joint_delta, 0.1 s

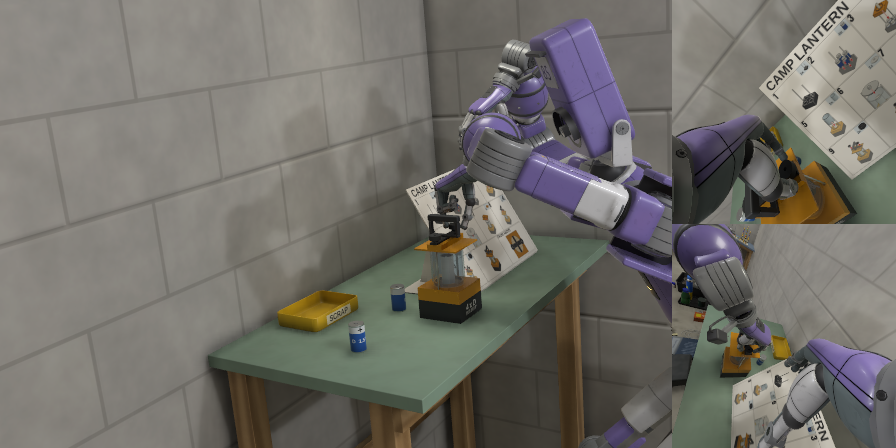R joints 145 78 -39 118 -63 115 -147, 302 -300 351, 0 0 -100, 94 34 0, 96, tips 15 -12 123, 21 106 124, 4 106 125, -13 107 122. L joints 151 2 -86 105 80 -83 68, 414 -156 201, 10 15 -98, -81 58 0, 17, tips 15 -24 125, 16 -69 125, 7 -44 68, -10 -40 60. Torso joints 324. Base. Camera 593 1596 643, 5 -97 -23, -99 -3 -11

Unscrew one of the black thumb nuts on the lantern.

R501499500499500501500500t500500500 L439570535522529618220502t500502500i499499500m500500504r500500504 B500500500
